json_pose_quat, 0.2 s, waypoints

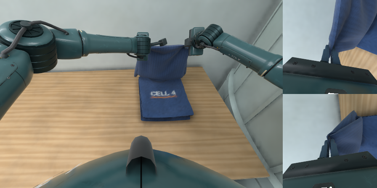R 733 -234 1102, 81 4 -59, -59 -3 -81, 7. L 715 -11 1101, 86 -5 -50, -50 3 -87, 7. Base. Head 0 48. Camera 108 0 1431, 67 0 -74, 0 -100 0
{"right": {"position": [0.733, -0.234, 1.102], "rotation": [0.328, -0.648, 0.613, -0.312], "gripper": 0.007}, "left": {"position": [0.715, -0.011, 1.101], "rotation": [0.344, -0.596, 0.629, -0.363], "gripper": 0.007}, "base": [0.000, 0.000, 0.000], "head": [-0.001, 0.839]}

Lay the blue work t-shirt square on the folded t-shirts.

{"right": {"position": [0.702, -0.237, 1.077], "rotation": [0.317, -0.653, 0.618, -0.300], "gripper": 0.006}, "left": {"position": [0.685, -0.013, 1.075], "rotation": [0.342, -0.599, 0.629, -0.359], "gripper": 0.005}, "head": [-0.001, 0.830]}
